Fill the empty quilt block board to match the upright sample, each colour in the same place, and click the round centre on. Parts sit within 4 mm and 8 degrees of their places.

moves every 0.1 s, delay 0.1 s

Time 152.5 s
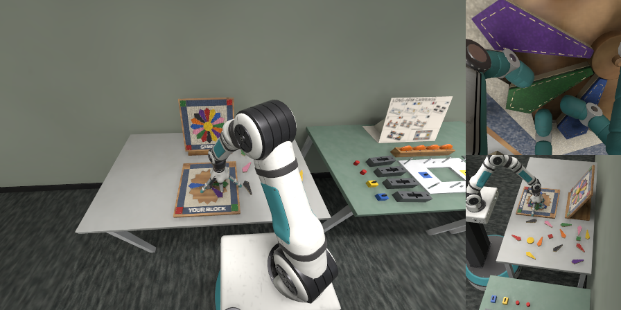C549 R481694364500600500483500599038t500472633i607465635m515521632r484522633l394466634e515552310

Ri503499498l496499497
Ri504499497m501501501l496499497
R501499500i504499496
R502497500
R508491500500503500500l499500499
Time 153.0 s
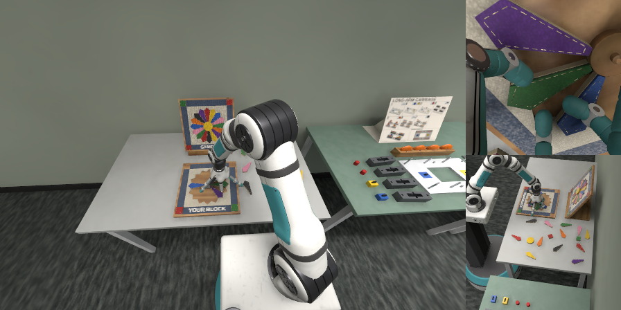C549 R481694364500600500483500599040t500472633i610464632m516523633r484523633l388464630e515551310

R515484501500507500500i502499498
R529480502500514500500
R542481503500521500500
R554488505500526500500l498499498
R560495505500529500500
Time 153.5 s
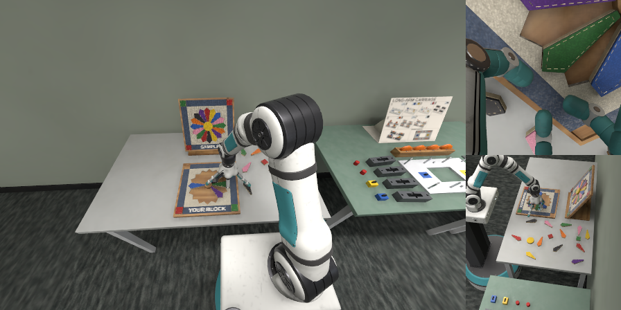C549 R495686365500600500507500600040t500472633i613463629m516523633r484523633l389464631e523546306

R562499506500531499500
R562499506500531499500l499500499
R562500506500531499500
R563500506500531499500
R563499506500531499500
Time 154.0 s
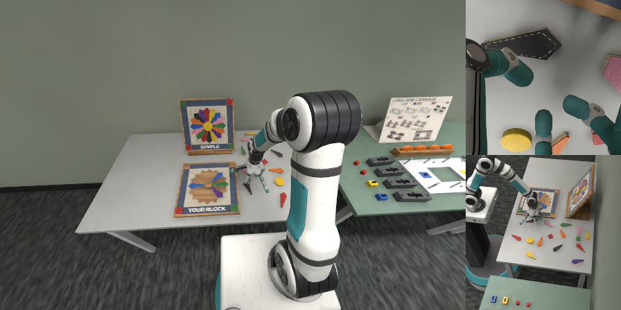C549 R528685369499600500560501580040t500472633i613463629m516523633r484523633l388464630e536543306

R563499507500531499500
R562499507500531499500l498499498
R562499506500530499500
R562499506501530499500
R563500507501531499500l500500499
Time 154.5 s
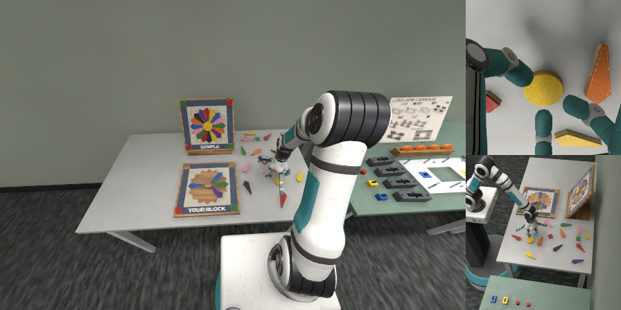C549 R560685373499600500594501535040t500472633i613463629m516523633r484523633l387464629e550544308

R563500507500531499500
R561502507500530499500
R555505506500527499500
R548508505500524499500l500500501
R534508503500517499500
